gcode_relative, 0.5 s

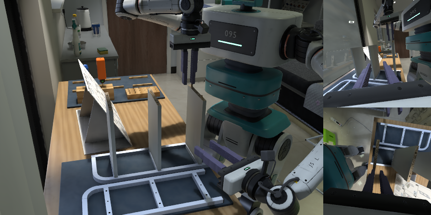R 292 -56 303, 0 1 -100, 88 -47 0, 18. L 455 169 199, -17 -99 0, -99 17 1, 45. Base. Camera 1042 621 675, -61 -67 -43, -74 68 0

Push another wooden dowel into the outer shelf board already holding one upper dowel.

T1 G91 G1 X0.1 Y0.1 Z-6.8 A0.0 B0.0 C0.0 S18.3
